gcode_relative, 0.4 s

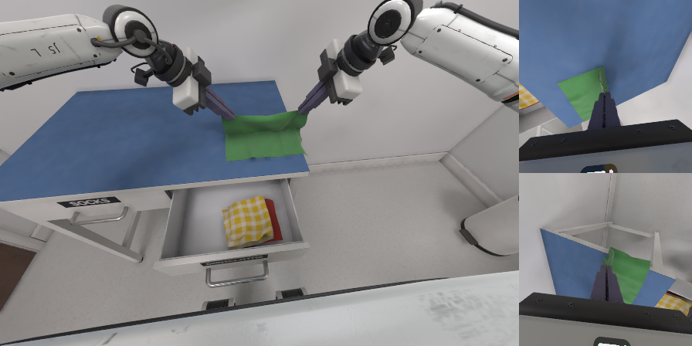R 597 -196 854, 41 29 -86, -90 -1 -43, 2. L 596 24 854, 31 -49 -82, 94 1 35, 2. Base. Head -7 52. Camera 145 -9 1146, 62 -7 -78, -12 -99 0

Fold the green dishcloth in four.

T1 G91 G1 X-26.7 Y2.1 Z-24.9 A-0.1 B-1.3 C-0.2 S3.6
T2 G91 G1 X-26.9 Y1.8 Z-24.5 A0.3 B-1.9 C0.1 S3.5
